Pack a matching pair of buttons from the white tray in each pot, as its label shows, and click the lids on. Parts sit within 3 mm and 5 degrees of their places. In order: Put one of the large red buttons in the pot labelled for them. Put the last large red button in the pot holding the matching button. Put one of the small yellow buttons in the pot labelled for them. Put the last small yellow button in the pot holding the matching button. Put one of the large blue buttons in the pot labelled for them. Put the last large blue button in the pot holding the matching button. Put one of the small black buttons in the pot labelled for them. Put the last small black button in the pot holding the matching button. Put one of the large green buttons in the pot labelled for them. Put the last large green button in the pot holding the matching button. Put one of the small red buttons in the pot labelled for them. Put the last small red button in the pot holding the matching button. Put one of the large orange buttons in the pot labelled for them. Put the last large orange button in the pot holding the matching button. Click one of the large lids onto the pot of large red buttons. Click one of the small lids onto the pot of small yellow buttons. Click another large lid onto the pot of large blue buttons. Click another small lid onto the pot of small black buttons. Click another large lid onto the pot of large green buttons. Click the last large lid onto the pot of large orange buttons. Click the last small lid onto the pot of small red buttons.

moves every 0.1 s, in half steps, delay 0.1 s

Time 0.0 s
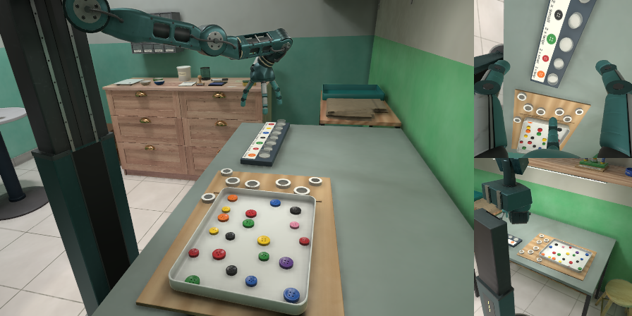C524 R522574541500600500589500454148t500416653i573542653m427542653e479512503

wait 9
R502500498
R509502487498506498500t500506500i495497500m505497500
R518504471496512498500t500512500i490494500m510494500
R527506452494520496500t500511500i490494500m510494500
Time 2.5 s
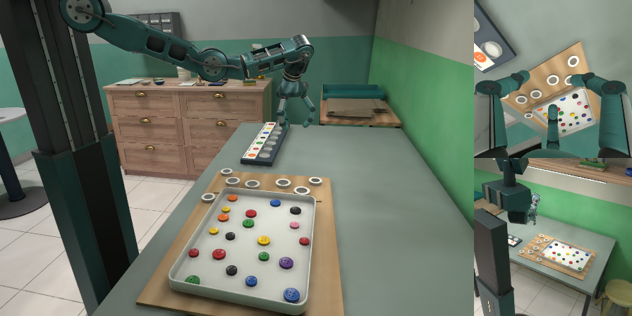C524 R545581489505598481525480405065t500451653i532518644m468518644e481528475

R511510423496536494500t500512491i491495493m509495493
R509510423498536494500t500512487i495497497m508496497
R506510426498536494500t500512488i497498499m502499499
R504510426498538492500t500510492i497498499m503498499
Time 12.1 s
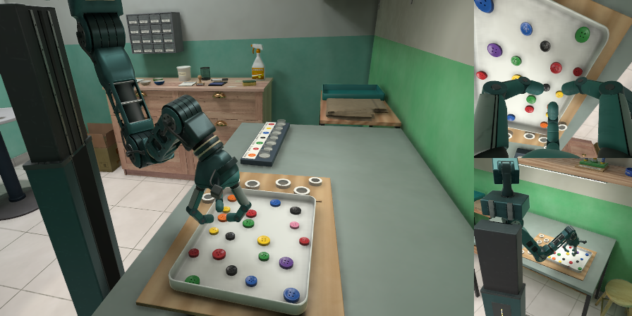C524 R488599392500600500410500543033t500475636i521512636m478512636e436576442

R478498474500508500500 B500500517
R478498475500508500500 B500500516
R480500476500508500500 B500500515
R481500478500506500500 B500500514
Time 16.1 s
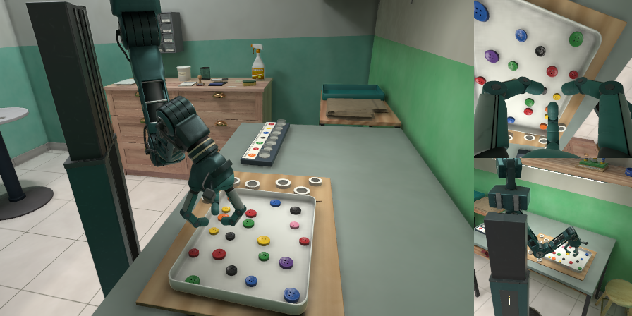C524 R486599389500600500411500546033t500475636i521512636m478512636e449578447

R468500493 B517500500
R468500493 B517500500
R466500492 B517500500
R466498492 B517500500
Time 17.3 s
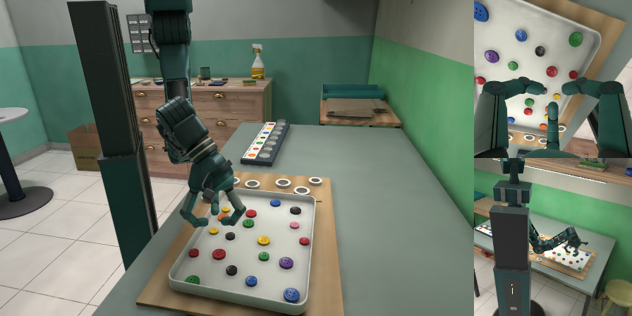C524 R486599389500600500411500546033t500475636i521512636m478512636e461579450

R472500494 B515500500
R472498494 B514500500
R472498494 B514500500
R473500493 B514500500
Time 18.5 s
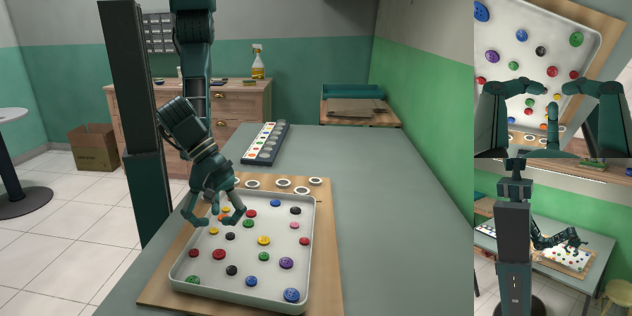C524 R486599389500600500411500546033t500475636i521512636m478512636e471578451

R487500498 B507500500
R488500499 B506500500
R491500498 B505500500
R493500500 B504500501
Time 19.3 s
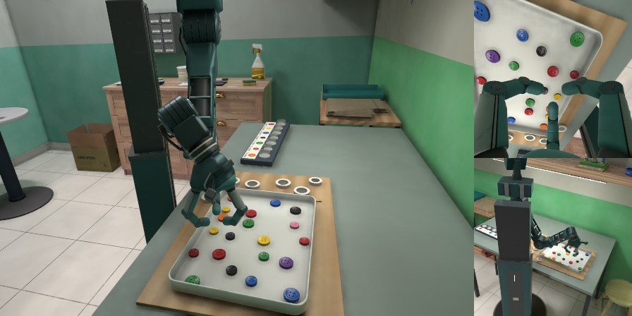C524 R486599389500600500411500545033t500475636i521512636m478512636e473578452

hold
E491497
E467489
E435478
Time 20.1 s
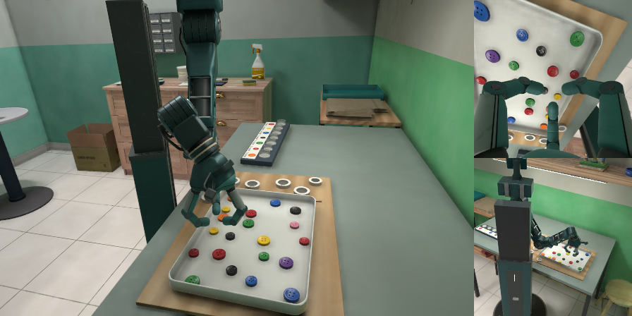C524 R486599389500600500411500546033t500475636i521512636m478512636e473578452

E388463
E419473
hold
hold
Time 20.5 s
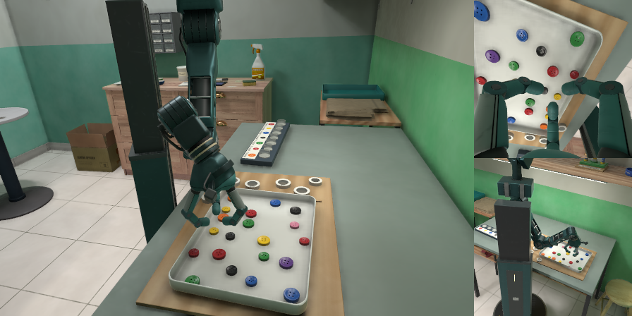C524 R486599389500600500411500546033t500475636i521512636m478512636e473578452

hold
hold
hold
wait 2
R500506500500492500500
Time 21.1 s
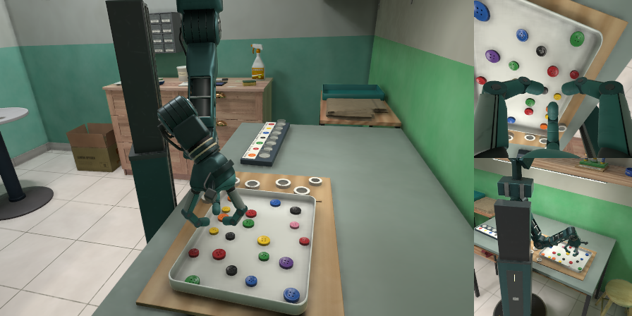C524 R486599389500600500411500546033t500475636i521512636m478512636e473578452

R500516500500482500500
R500530500500476500500
R498542501500472500500
R499550503500468500500
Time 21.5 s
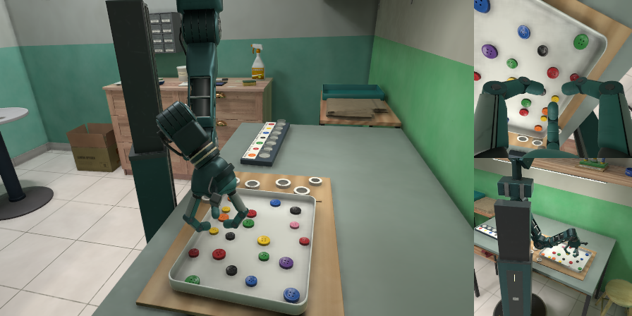C524 R486603389500600500406499535033t500475636i521512636m478512636e473578452

R501554502500468500500
R501548502499472498500
R500538500499476498500
R500526500500484500500
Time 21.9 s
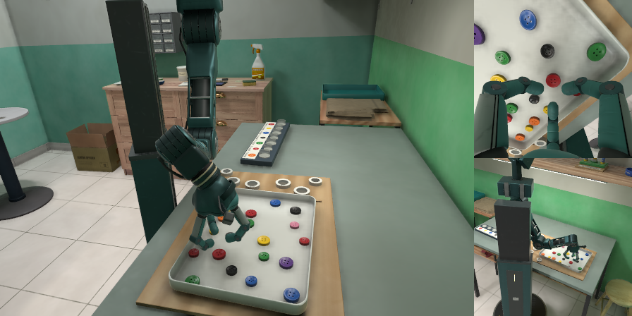C524 R486614389500600500401500513033t500475636i521512636m478512636e472579453

R500514500498492501500
R500506500
R498502501500500500500
hold
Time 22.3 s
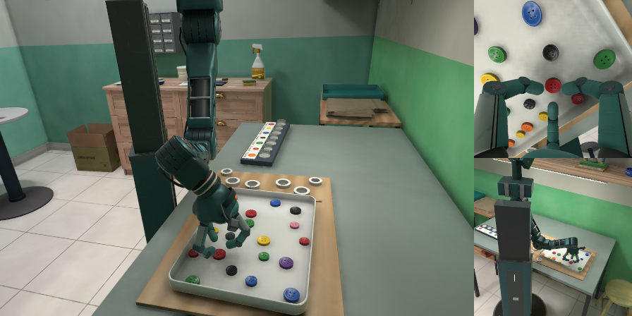C524 R486618389500600500400500505033t500475636i521512636m478512636e472579453

hold
hold
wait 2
R502504499500496500500
R502510499500490500500
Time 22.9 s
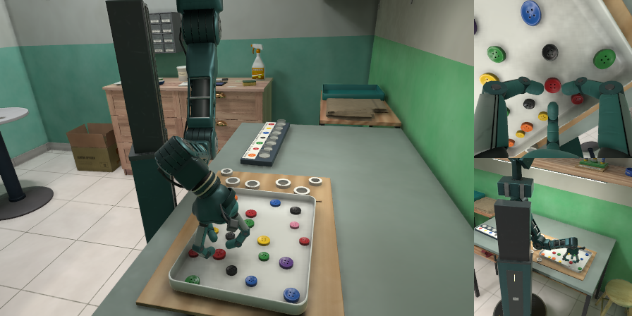C524 R486618389500600500400500505033t500475636i521512636m478512636e472579453

R500518500500488500500
R500524500500488500500
R500520500500490500500
R500512500
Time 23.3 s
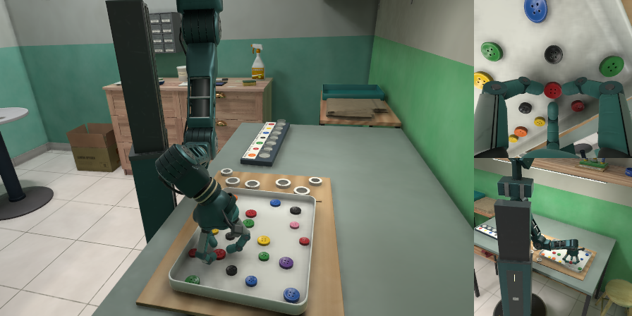C524 R486622389500600500400500496033t500475636i521512636m478512636e472578453

hold
hold
hold
Rt500505500i496498500m504498500
hold
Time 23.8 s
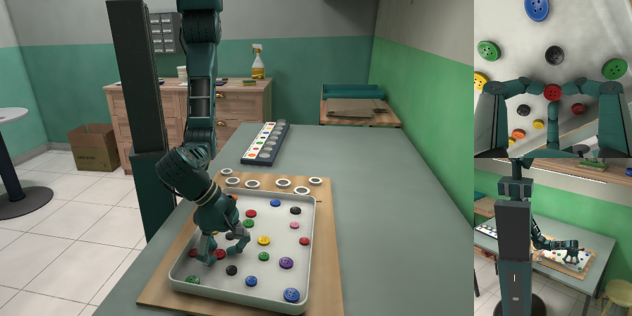C524 R486623389500600500400500495033t500475636i521512636m479512636e472578453

Ri496498500m504498500
Rt500504500i496498500m504498500
Rt500500499i498499499m502499499
Rt500502498i495497497m505497497
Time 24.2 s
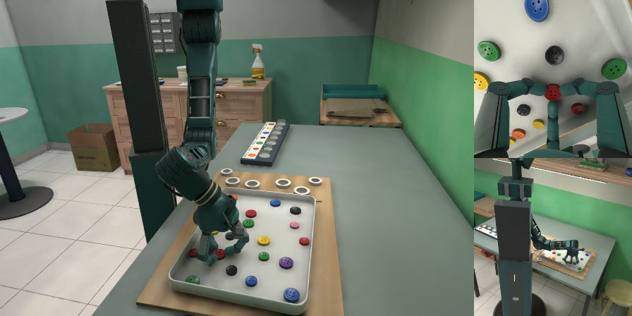C524 R486623389500600500400500495025t500479637i518510637m481511637e472578453

Rt500502497i495497496m506497496
Rt500505497i493496496m507496496
Rt500506497m508495495
Ri492495495
Rt500507496i491495494m509495494
R500500500i490494494m510494494
R500498500
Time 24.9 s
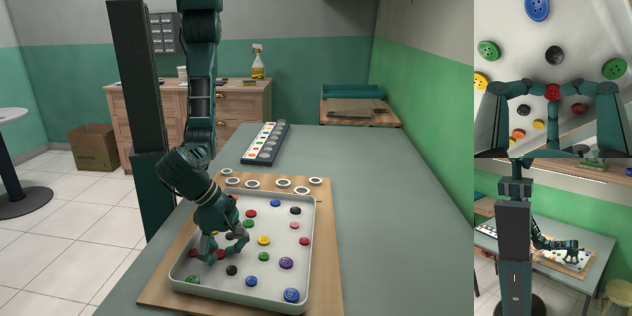C524 R486623389500600500400500495025t500479636i518510636m482511637e472578453

R500490500
R500480500
R500462500500504500500
R501438502500512500500
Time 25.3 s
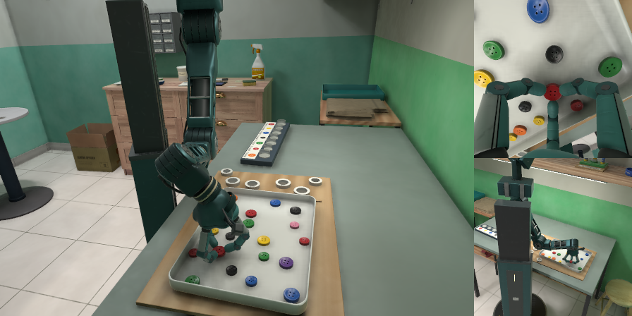C524 R486620389500600500400500495025t500479636i518510637m482511637e472578452

R512430519500518500500
R534440548500520500500
R553462576500518500500
R562482590500512500500
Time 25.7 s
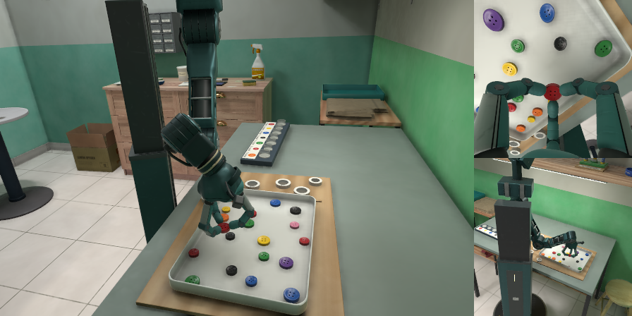C524 R491606396500600499400500508025t500479636i518510637m482511637e474579454

R563496594502502499500
R562500592502494499500
R562502592502490499500
R562502592502488499500
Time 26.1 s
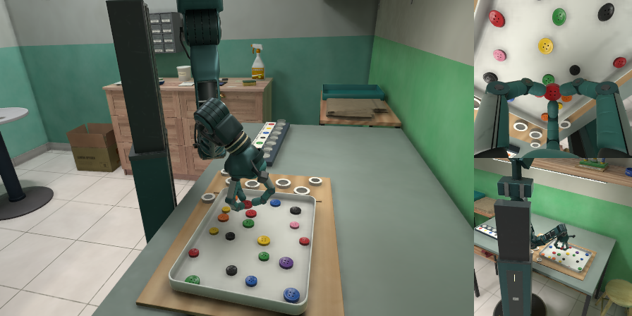C524 R505605416500600499400500509025t500479636i518510637m482511637e478585469

R562500592502486499500
R564500591502482499500
R562500592502482499500
R562500592502482499500
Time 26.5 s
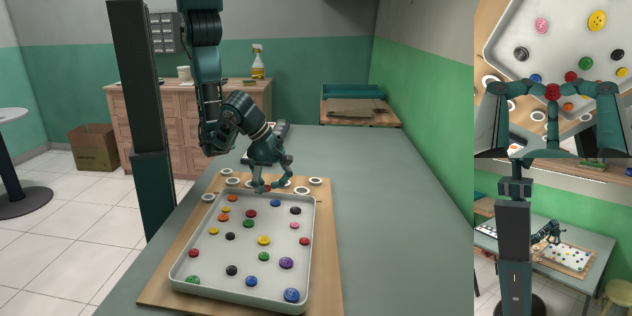C524 R519605436499600500400499497025t500479636i518510637m482511637e480588482

R562500592499480498500
R562500592501478497500
R560500592502476499500
R555502596502476499500
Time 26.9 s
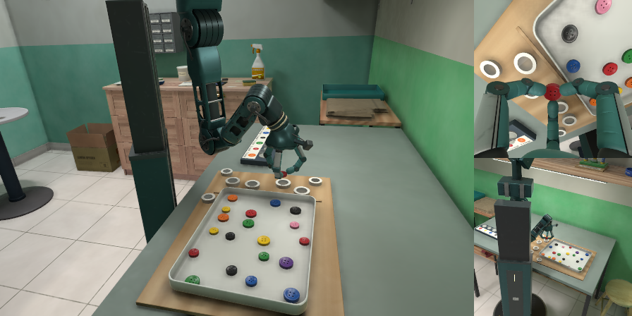C524 R532605456499600500402499482025t500479636i518510637m482511637e479589489

R548502600501476497500
R539500603501478497500
R529500606502478499500
R519500609502476499500
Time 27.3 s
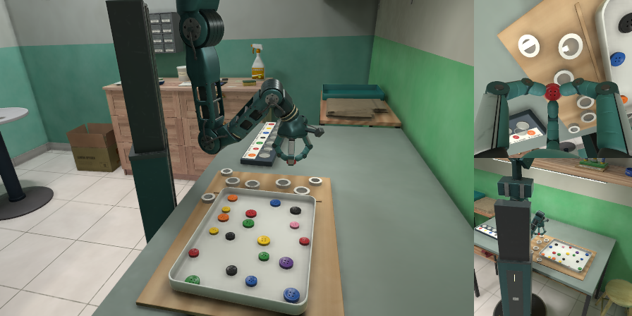C524 R541605478500600499406500465025t500479636i518510637m482511637e478589492

R513500609502476499500
R509500610502476499500
R507500611502476499500t500507497i491493493m509493494
R507500611502476499500
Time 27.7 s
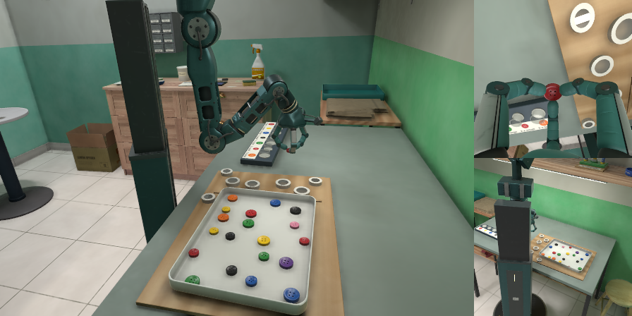C524 R544605502500600499414499449025t500479636i518510637m482511637e477589494

R507500611502478499500
R507500611502478499500i491493493m509493493
R507500611502476499500i491493493m509493493
R508500613502476499500i491493493m509493493
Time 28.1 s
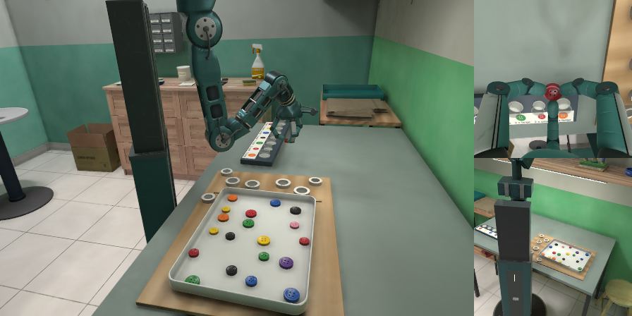C524 R545605526500600499424500435025t500479637i518510637m482511637e482589496

R510500612502476499500i491493493m509493494
R507500611500476500500i491493493m509493494
R507500611502478499500i491493493m509493494
R507500611503480501500i491493494m509493494
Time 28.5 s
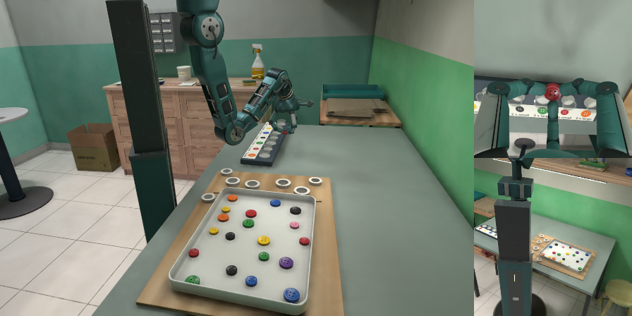C524 R547605551500600499437499422025t500479637i518510637m482511637e491587505

R507498611503482501500i491493494m509493494
R507498611502482499500i491493494m509493494
R507500611502482499500i491493493m509493494
R507500609502484499500i491493493m509493494
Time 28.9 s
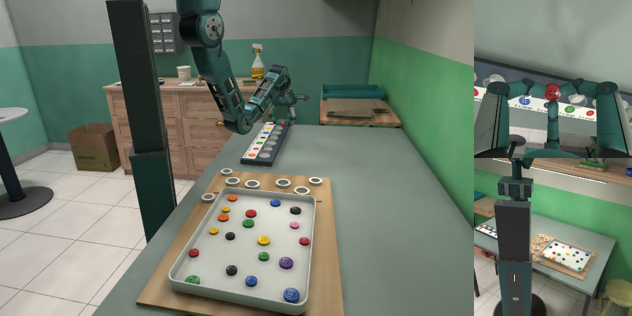C524 R548605575500600499449499414025t500479637i518510637m482511637e499582518

R509500608502486499500i491493493m509493494
R509500610502488499500i491493493m509493493
R509498608502490499500t500507496i491493494m509493494
R509500602502492499500i491493494m509493494
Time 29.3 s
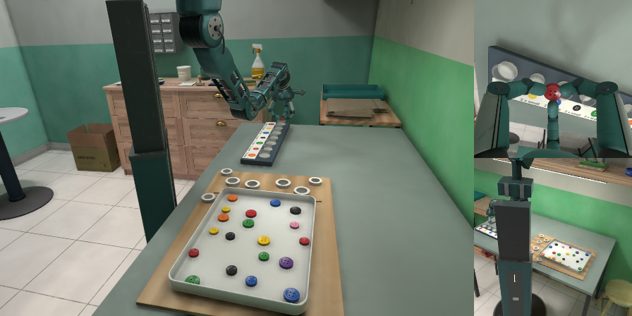C524 R549606599499600499458499409025t500479637i518510637m482511637e505574533

R507502590502492499500i491493494m509493494
R506504573502494499500i491493493m509493494
R505506551502496499500i491493493m509493494
R505510530502496499500i491493493m509493493
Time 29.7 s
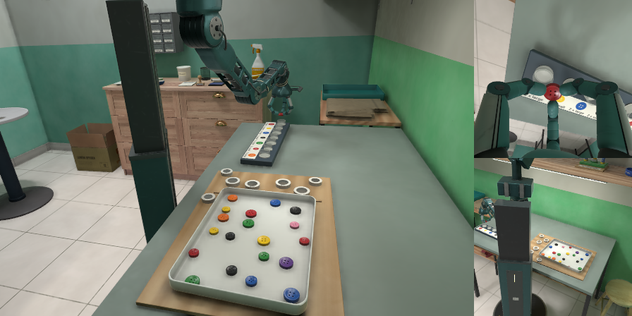C524 R550606619499600499463499407025t500479637i518510637m482511637e509560548

R504508513i491493494m509493494
R503504503i491493494m509493494
Ri491493494m509493494
Ri491493493m509493493
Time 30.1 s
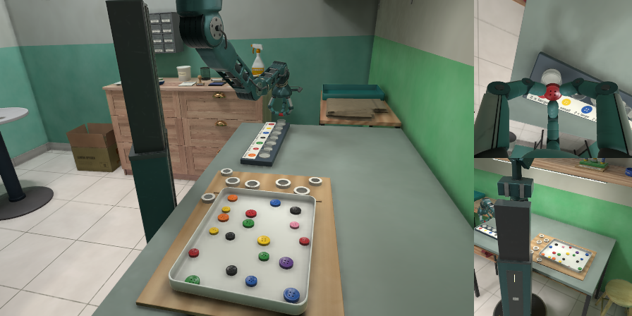C524 R551608621500600500464500407025t500479637i518510637m482511637e510559549

Ri491493493m509493494
Ri491493494m509493494
Ri491493494m509493494
Ri491492494m509493494
Ri491492493m509493493
Ri491492493m509493494
Ri491492493m509493494
R500506500i491492493m509493494
R499516503i491492493m509493494
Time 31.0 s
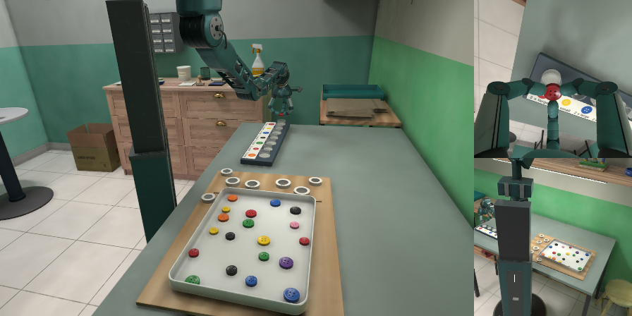C524 R551608621500600500464500407025t500479637i518510637m482511637e510559549

R499524503i491492493m509493494
R499530504i491492493m509493494
R501530502i491492493m509493494
R501522502i491492493m509493494
